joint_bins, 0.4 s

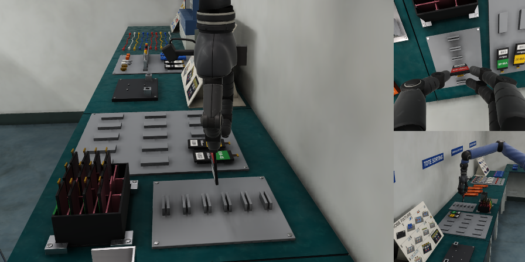R joints 123 54 -123 106 -78 16 72, 737 -417 151, 2 2 -100, 40 91 3, 37, tips 0 -31 176, 15 31 178, -15 26 177. Torso joints 592. Camera 535 -1006 416, 25 89 -39, 96 -27 0

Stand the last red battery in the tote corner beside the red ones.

151 136 122 176 131 132 171 36 128 128 128 128 128 128 128 128 128 128
